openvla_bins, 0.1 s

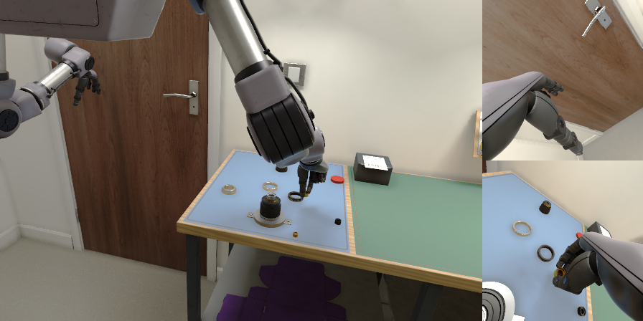R 192 92 1004, -4 91 40, 41 -35 84, 16, tips 15 30 125, 22 60 125, 5 61 126, -12 41 59, -27 39 54. L -558 -233 1194, -29 75 59, -24 54 -81, 96, tips 15 12 123, 26 -105 124, 5 -106 125, -16 -106 122, -40 -102 103. Base. Camera 544, 5 -91 -40

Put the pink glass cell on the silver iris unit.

113 123 116 128 128 128 2 128 128 128 128 128 128 128 128 128 128 128 128 128 128 128 128 128 128 128 128 128 255 128 128 128 128 128 128 128 128 128 128 128 128 128 128 128 128 128 128
